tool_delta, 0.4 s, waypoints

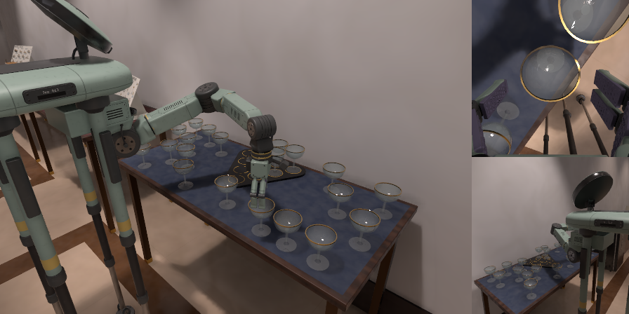R 68 568 860, 0 100 1, -25 1 -97, 106. Base. Camera 714, -1 44 90, 100 3 0

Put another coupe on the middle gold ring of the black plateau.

R501499554499500500499 B500500500
